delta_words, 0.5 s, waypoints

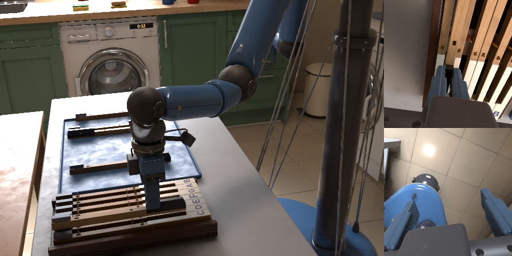R 319 602 1985, 0 100 0, 71 0 70, 94. L -98 560 830, 0 100 0, -23 0 97, 10. Base. Camera 658, -1 42 91, 100 2 0

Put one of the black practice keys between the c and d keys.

R right 0 L down 14 close 10 B500500500
